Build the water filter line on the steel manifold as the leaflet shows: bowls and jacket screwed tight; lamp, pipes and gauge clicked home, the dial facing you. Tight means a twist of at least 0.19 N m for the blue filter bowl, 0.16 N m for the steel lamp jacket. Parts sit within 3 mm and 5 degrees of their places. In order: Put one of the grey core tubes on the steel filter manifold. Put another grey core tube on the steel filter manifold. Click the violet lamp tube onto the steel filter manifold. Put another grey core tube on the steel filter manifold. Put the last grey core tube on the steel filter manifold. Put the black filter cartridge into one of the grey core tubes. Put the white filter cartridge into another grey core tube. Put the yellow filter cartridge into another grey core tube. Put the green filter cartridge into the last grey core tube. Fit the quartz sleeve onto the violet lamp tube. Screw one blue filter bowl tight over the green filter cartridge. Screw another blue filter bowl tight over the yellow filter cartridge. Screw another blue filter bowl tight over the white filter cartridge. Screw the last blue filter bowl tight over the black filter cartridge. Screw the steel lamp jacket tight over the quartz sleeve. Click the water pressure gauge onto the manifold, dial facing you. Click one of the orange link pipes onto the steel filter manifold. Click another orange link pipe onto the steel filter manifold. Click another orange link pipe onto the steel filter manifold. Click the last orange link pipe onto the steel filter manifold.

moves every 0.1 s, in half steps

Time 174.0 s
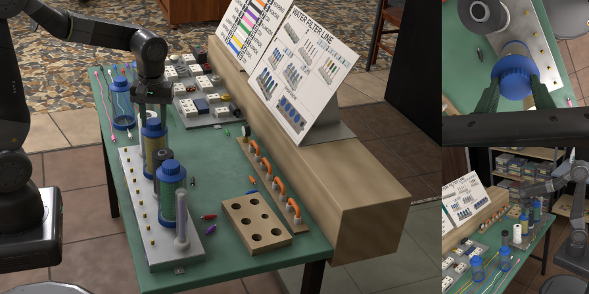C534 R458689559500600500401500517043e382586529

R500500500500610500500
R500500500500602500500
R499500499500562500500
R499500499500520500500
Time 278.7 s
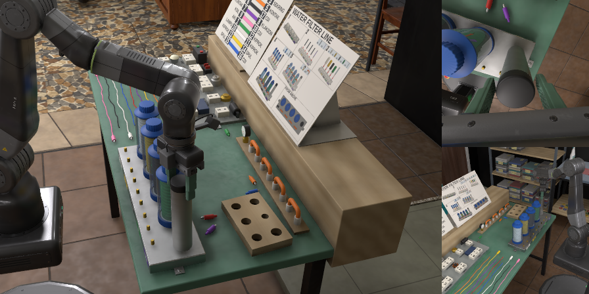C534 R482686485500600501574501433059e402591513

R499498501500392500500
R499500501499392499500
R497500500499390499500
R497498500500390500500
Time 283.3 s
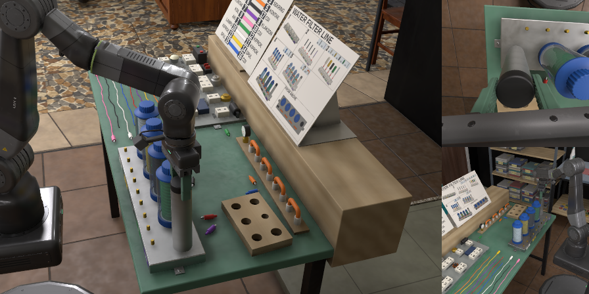C534 R482687485500600499465500594048e402591513

R499500501500564500500
hold
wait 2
R499498501500500500511
hold
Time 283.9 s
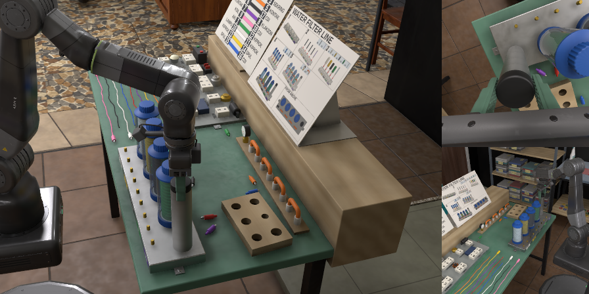C534 R482687485500600499493501600048e402591513

hold
hold
hold
hold
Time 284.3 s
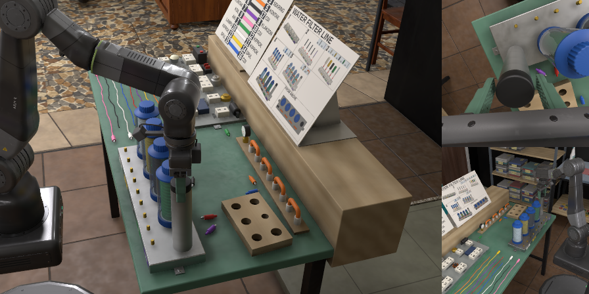C534 R482687485500600499493500600059e402591513

R499500501500480500500
R499500501500442500500
R499500501500418500500
R497498500500412500500
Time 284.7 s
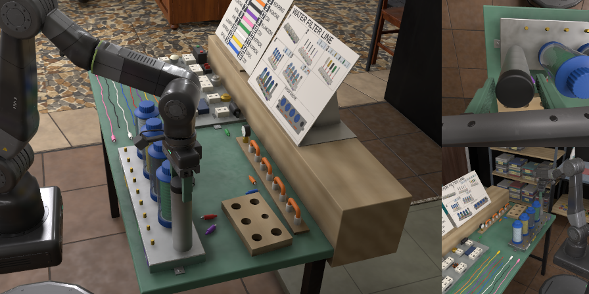C534 R482687486500600499450500586059e402591513

R497498500500410500500
R497498500500410500500
R499498501500410500500
R499498501500410500500
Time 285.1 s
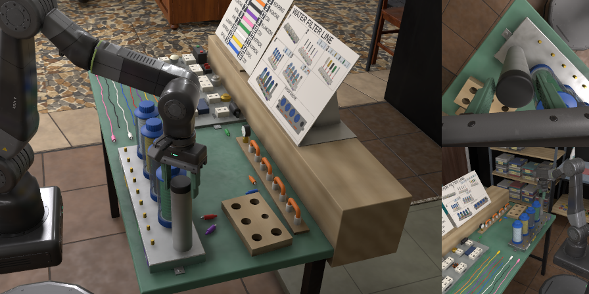C534 R482687485500600499406500534059e402591513

R499500501500410500500
R499500501500410500500
R499498501500430500500
R497498500500466500500
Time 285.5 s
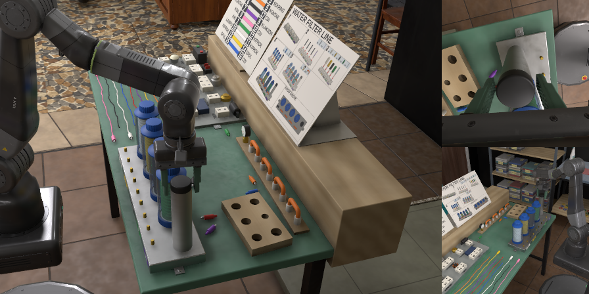C534 R482687485500600500402500478059e401591513

hold
hold
R499498501500502500483
hold
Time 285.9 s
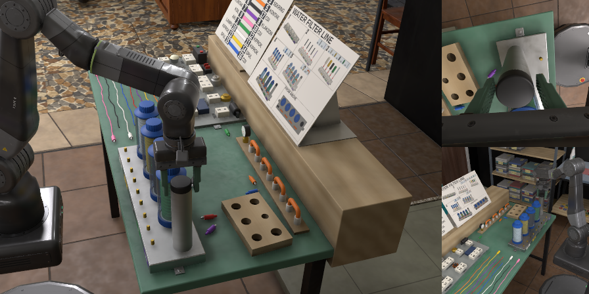C534 R482687485500600500403500478059e401591513

hold
R499500501
hold
hold
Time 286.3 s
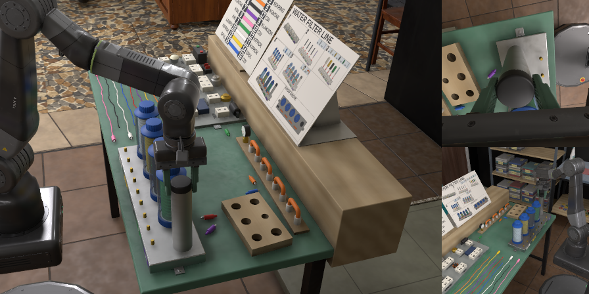C534 R482687485500600500403500478048e402591513

R499500501500524500500
R499500501500566500492
R499500501500594500500
R499500501500602500500
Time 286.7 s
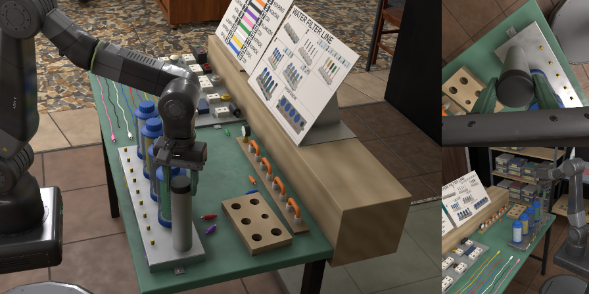C534 R482687485500600500405500530048e402591513

R499500501500596500500
R497500500500584500500
R497500500500570500500
R499500501500558500500
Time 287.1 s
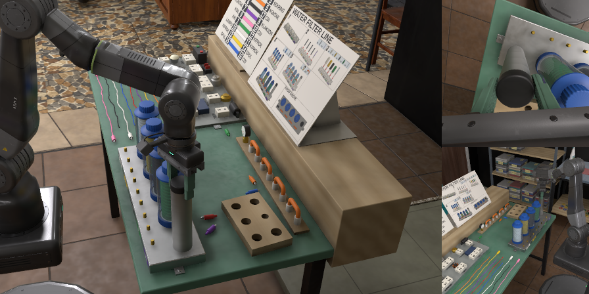C534 R482687485500600500438500578048e402591513

R499500501500546500500
R499500501500538500500
R499500501500532500500
R497500500500526500500
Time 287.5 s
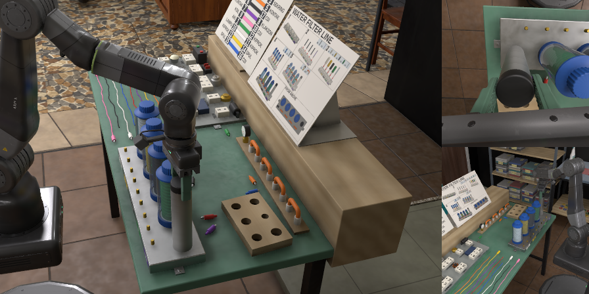C534 R482687485500600500459500591048e402591513

R497500500500522500500
hold
hold
R499500501499504499520
hold
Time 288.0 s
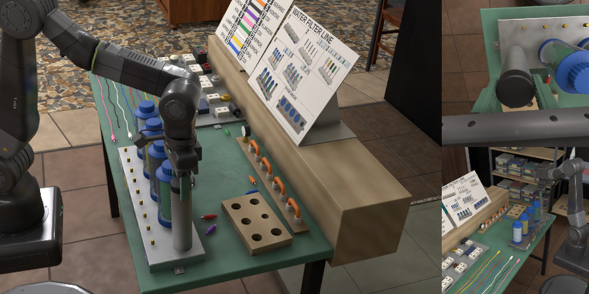C534 R482687485500600500464500593048e402591513

hold
R499500501500504500500
hold
R497498500
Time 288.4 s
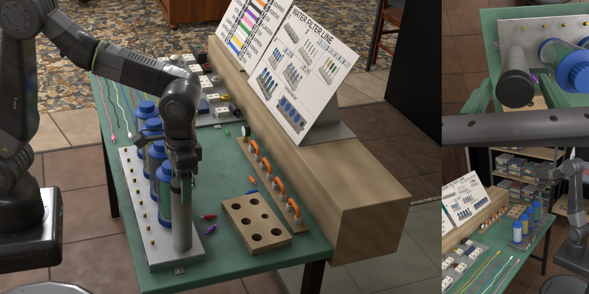C534 R482687485500600500466500594068e402591513

hold
hold
R499498501
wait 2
R499484501
R499466501
R499452501
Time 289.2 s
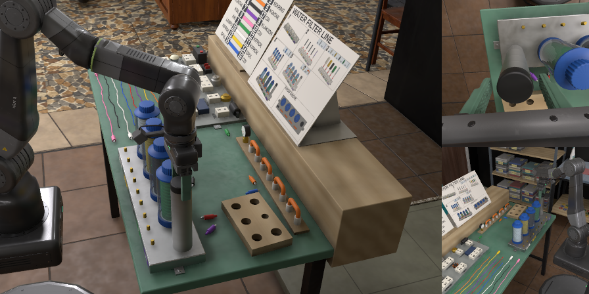C534 R482684485500600500466500594068e401590513

R498444504500500500488
R502450514500498500500
R506462524500494500500
R512478540500488500500
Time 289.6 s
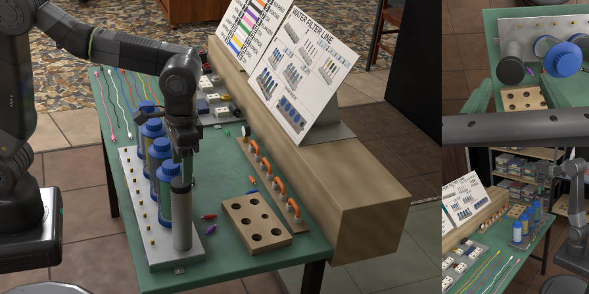C534 R483673488500600500464500593068e398589515

R517490555500482497500
R521506568502466496500
R525516578500452494500
R529524585500440494500
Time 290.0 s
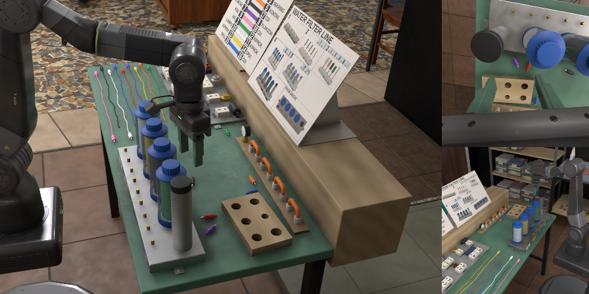C534 R488674502502600500442501582056e399590518

R530526586502434493500
R530528586500432492500
R529528585498430491500
R529526585498430491500
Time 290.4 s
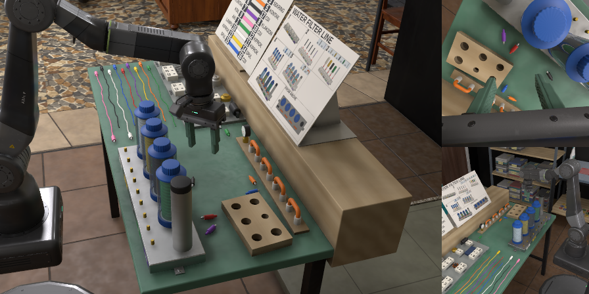C534 R494680522507600501409506542056e403591524

R530526586498430491500
R530526586496432490500
R529528585495432491500
R527526583495430491500
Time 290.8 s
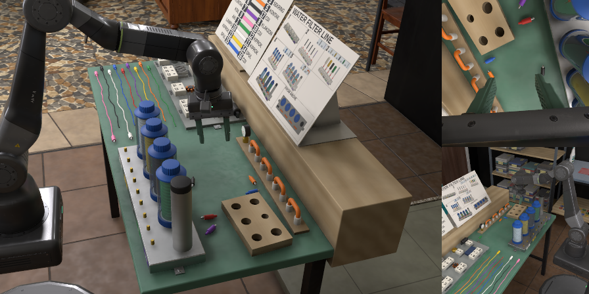C534 R501687541512599503401512490056e408594531

R529526585493430490500
R529526585493432490500
R529526585493432490500
R529526585491432490500
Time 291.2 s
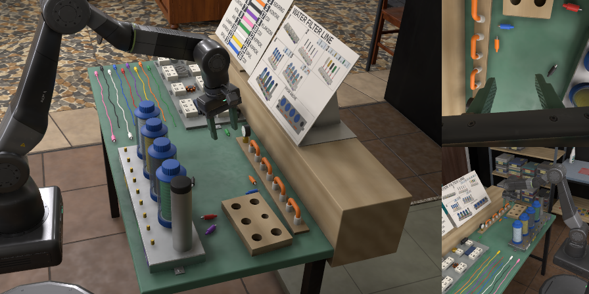C534 R508693560517598505421517440056e415598539

R529526585489432488500
R529528585489432488500
R529526585489432488500
R529526585488432490500
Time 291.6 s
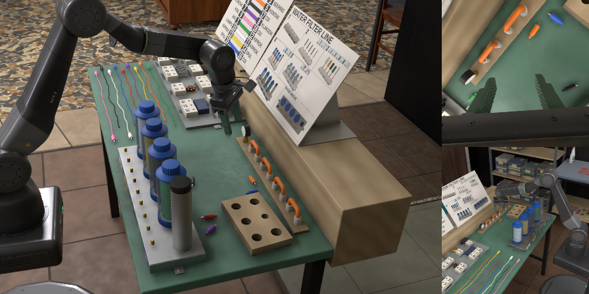C534 R514699579522597507464515408056e421604549

R530526584488434490500
R529526585486436488500
R527526583486440488500
R526524576489452491500
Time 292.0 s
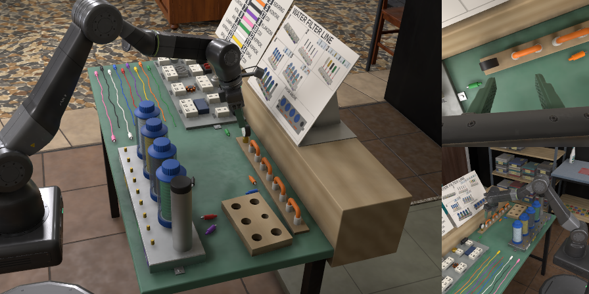C534 R521705598526596508513505401056e427613559

R522524566493466493500
R517524555496480496500
R512524540499490499500
R507522523
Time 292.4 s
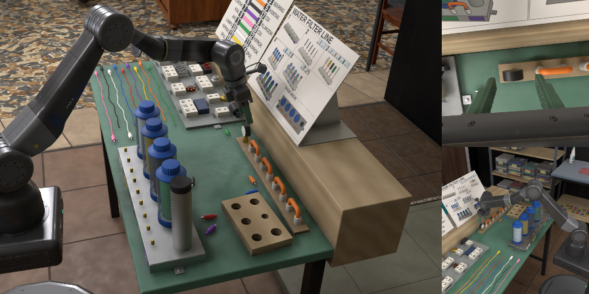C534 R525711611527596509530500405056e432622567

R504518510
hold
hold
R497498497
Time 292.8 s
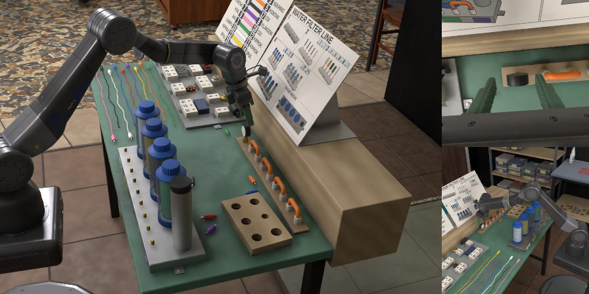C534 R526714612527596509530500405056e432623568

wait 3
R499498496
R500498494
hold
hold
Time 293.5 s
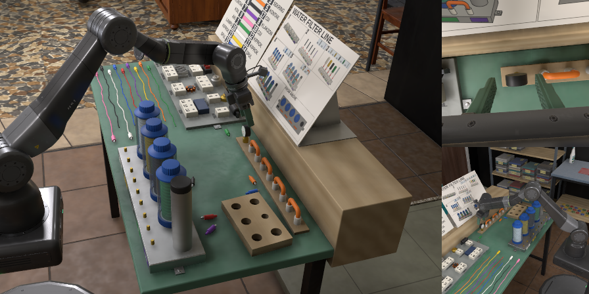C534 R526714612527596509530501405056e433623568

hold
R497508497
R497520497500500497500
R499530499
R499536499
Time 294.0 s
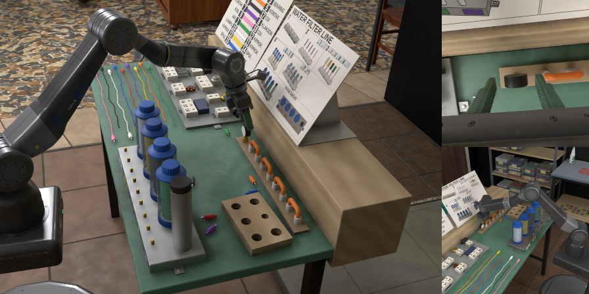C534 R526718612528595509530500405056e433624569

R499534499
R497528497
R497522497
R500516497
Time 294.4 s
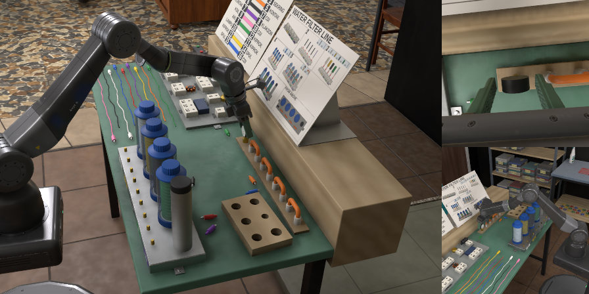C534 R526725612528595509530500405056e435627570

hold
R499500499
R499498499500498500475
hold
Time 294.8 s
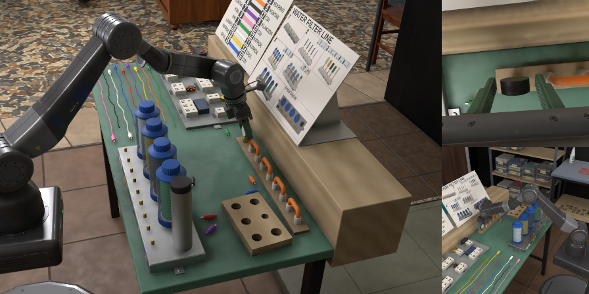C534 R526726612528595509531500405056e435627570

hold
hold
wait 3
R499496499500500500492
hold
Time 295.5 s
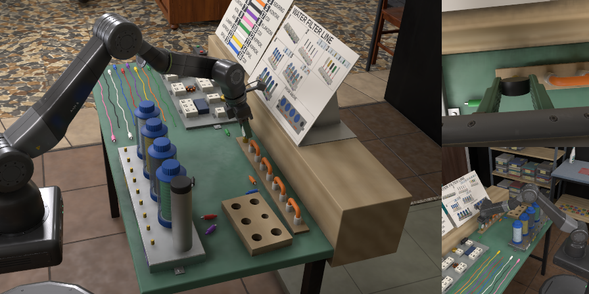C534 R526726612528596509531500405038e435628570

hold
hold
R499484499500500500490
R497468497
R494450497
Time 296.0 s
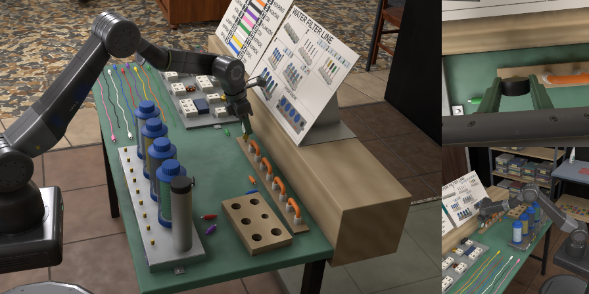C534 R526722612528596509531500405038e434626570

R492440497
R485436495
R479440492
R472442490
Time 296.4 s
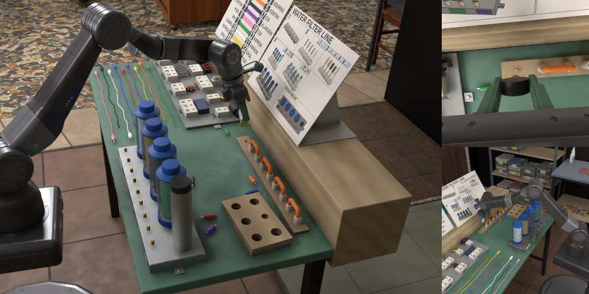C534 R522709611528596509531500405038e430620567

R466442490
R457442488
R448442485
R441446483
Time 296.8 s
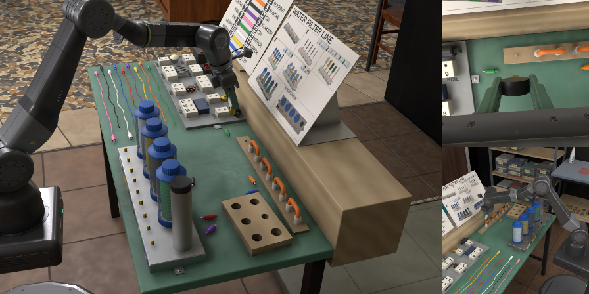C534 R512696608528595509531500405038e421610562

R434448481500500500500
R430452480
R426454478
R418458478
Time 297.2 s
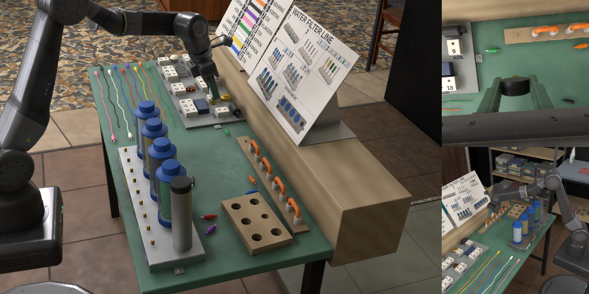C534 R497686604529595509531500405038e407600554

R413458476
R406458474
R404460474
R404462474
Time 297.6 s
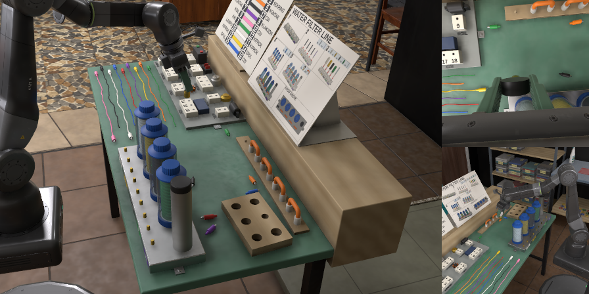C534 R476678599529595509531500405038e391591544

R404464474
R405468473
R409472474
R418480478
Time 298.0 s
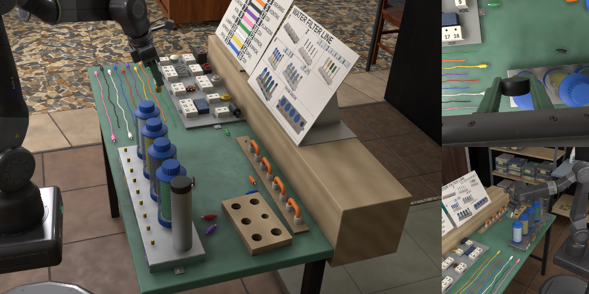C534 R456671593529595509531500405038e376586530

R425488479
R432496481
R439504483
R446512485
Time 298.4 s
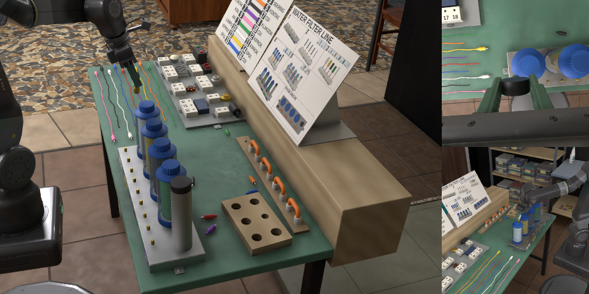C534 R441671589529595509531500405038e368585520

R453518486
R461524490
R468532491
R475540493
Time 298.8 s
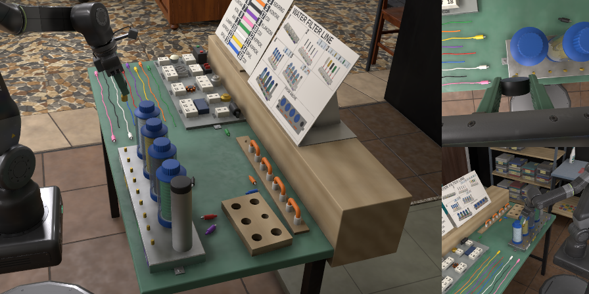C534 R433677587529595509531500405038e365585515

R482548495
R489556497
R493566498
R499578499
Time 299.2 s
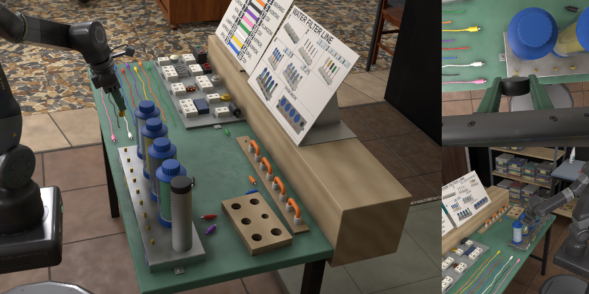C534 R431691586528595509531500405038e367585519

R500586500
R500580500
R499570499
R500558497
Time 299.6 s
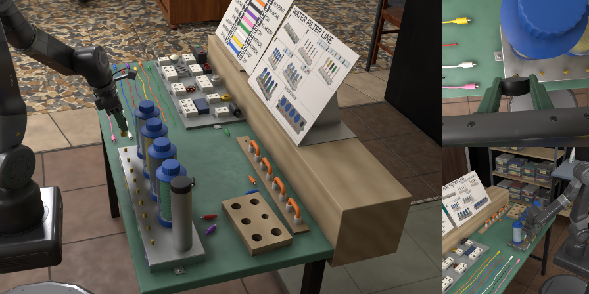C534 R431708586528595509531500405038e373586531

R499548499
R499534499
R499522499500498500500
R500510497
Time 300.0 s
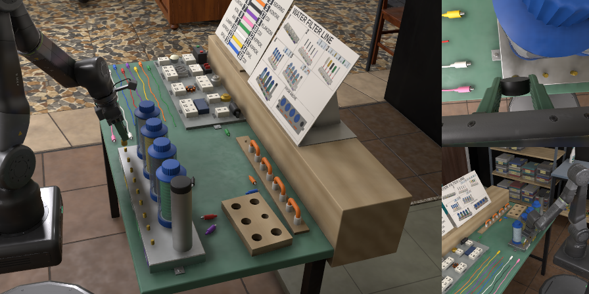C534 R431715586528595509532500405038e377587538

hold
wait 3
R500500500
R503500500
R503500500
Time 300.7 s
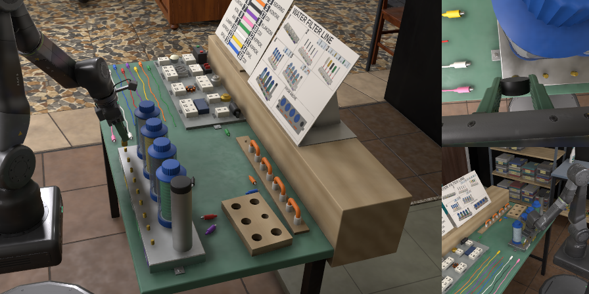C534 R431715586528595509532500405038e377587539

hold
hold
R500506500500502500500
R499512499
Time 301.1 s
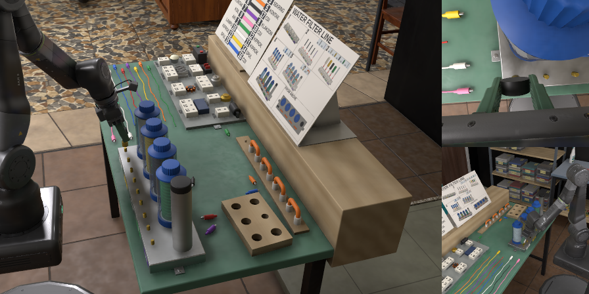C534 R431716587528595509531500405038e377587540

R499514499
R499514499
R501516499
R501516499
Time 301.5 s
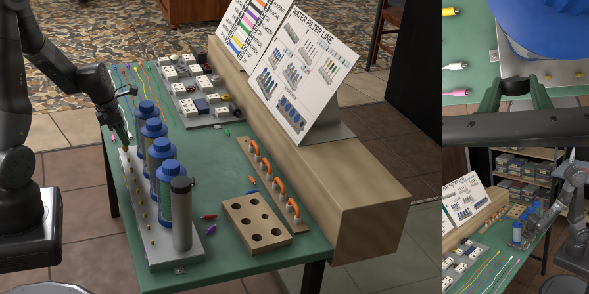C534 R431720587528596509531500405038e379588543

R500516500
R499516499
R499518499
R499524499
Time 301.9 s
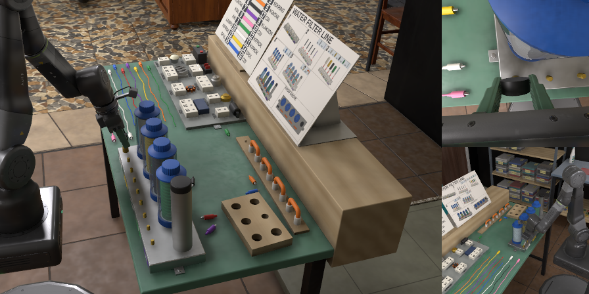C534 R431721587530595509531499405038e380589545

hold
hold
R499512499
R499504499
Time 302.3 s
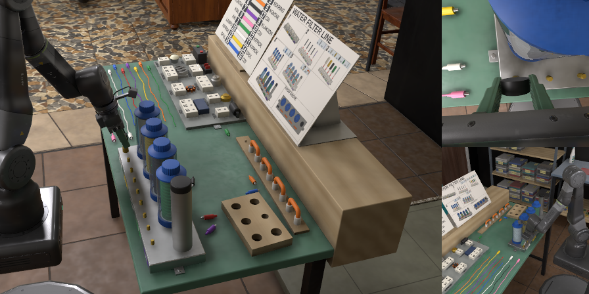C534 R431721587530595509531499405038e380589545

R499498499
R499494499
hold
hold
R500494500500500500515
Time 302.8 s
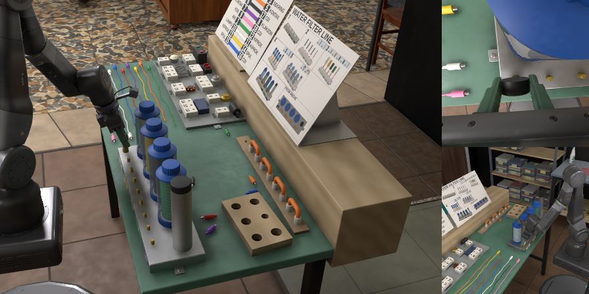C534 R431721587528595509531499405038e380589545

hold
hold
hold
hold
hold
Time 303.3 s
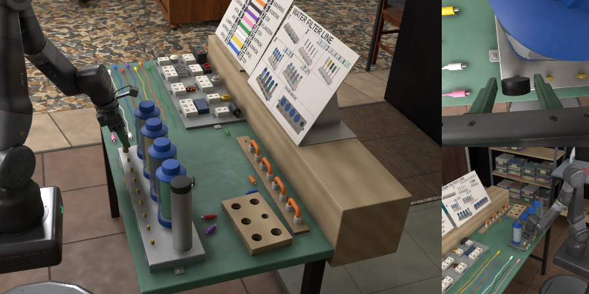C534 R431721587528595509531500405053e380589544

hold
hold
R500484497
R500466497500500500533
R499446499
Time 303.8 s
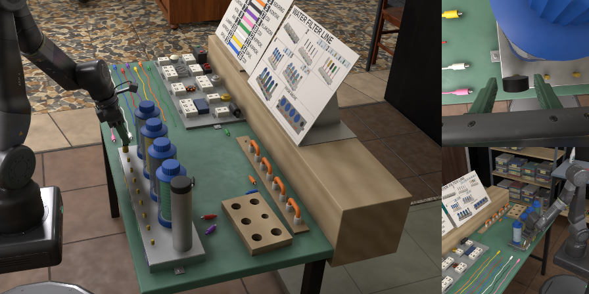C534 R431716587528595509531499405053e378588541

R499430499
R499412499
R500404497
R501410499500500503500
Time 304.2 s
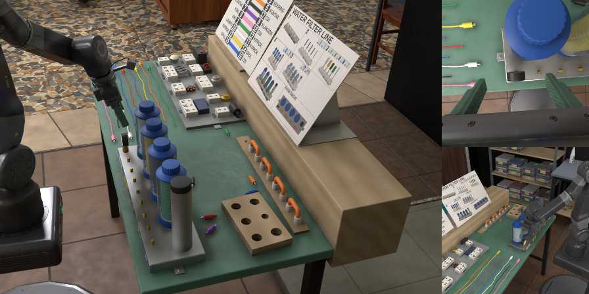C534 R431696586528595509531500405086e370585525

R506422500498500504500
R511436501
R516450499
R521460500499500501500
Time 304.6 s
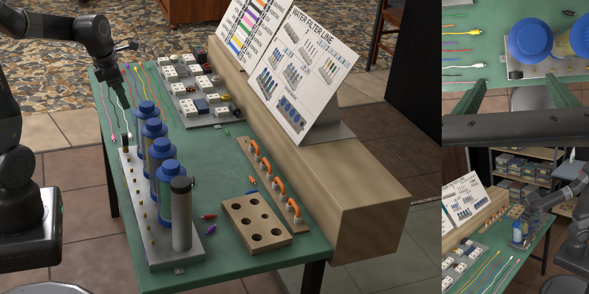C534 R434683586527596508531500405086e367585518

R530466500
R538474500500502503500
R544482501500502503500
R551490502499500501500
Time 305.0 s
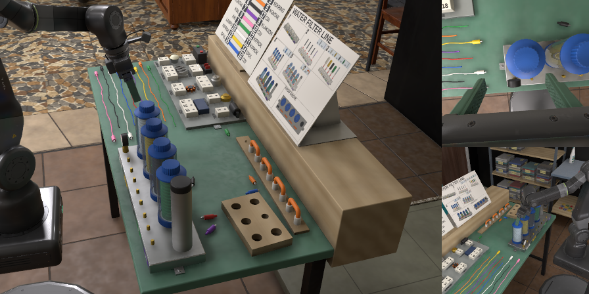C534 R442678587525597508531500405086e368585521

R555496501499500501500
R561504501
R569512502500500503500
R583522503
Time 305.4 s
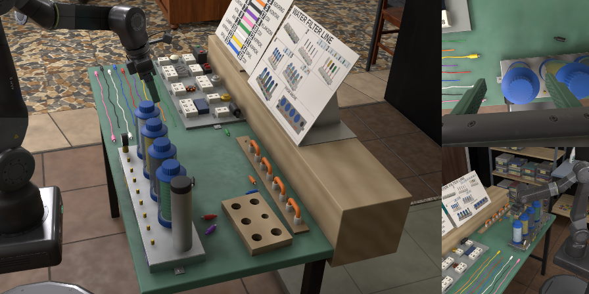C534 R457680588522597507531500405086e376586529

R592530503500500503500
R596538502498500504500
R599542502
R598544503499500501500
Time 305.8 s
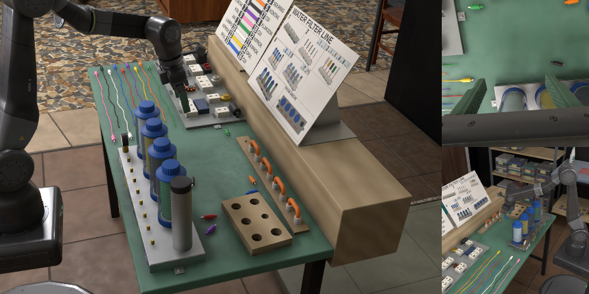C534 R479688589520598506531500405086e392590542

R596544502499500501500
R596546502500500503500
R596546502500500503500
R596544502498500504500
